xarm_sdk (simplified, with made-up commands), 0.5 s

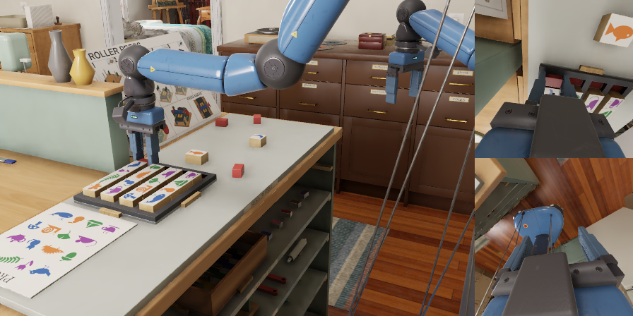R 314 -215 106, 0 0 -100, 0 -100 0, 94. L 492 496 47, 0 0 -100, -91 -42 0, 33. Base. Camera -479 929 456, 76 -54 -37, -59 -81 -3
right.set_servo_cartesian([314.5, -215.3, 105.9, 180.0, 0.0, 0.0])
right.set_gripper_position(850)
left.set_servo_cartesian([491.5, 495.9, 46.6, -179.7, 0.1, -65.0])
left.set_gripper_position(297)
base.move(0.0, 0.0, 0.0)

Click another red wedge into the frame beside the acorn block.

right.set_servo_cartesian([314.4, -215.6, 105.6, 180.0, 0.0, 0.0])
left.set_servo_cartesian([491.0, 495.8, 51.2, -179.8, 0.0, -65.0])
left.set_gripper_position(433)
base.move(0.1, 0.0, 0.0)
